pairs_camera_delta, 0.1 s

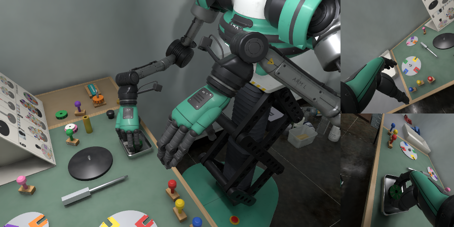R -121 102 899, 3 80 60, 4 60 -80, 38, tips 15 19 124, 24 72 125, 6 72 125, -10 42 56, -22 42 51. L 37 65 528, 3 80 61, 89 -30 35, 96, tips 15 12 123, 21 -106 124, 4 -106 125, -12 -107 122, -28 -104 102. Base. Camera 640, -2 -80 -60

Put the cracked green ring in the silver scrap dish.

R: position x=+0 y=+0 z=+0 grip=-1 thumb thumb_x=+0 thumb_y=-1 thumb_z=+0 index index_x=+0 index_y=+1 index_z=+0 middle middle_x=+0 middle_y=+1 middle_z=+0 ring ring_x=+0 ring_y=-1 ring_z=+1 little little_x=+0 little_y=+0 little_z=+0 | L: position x=+0 y=+0 z=+0 | base forward=+0 left=+0 turn_left=+0.0
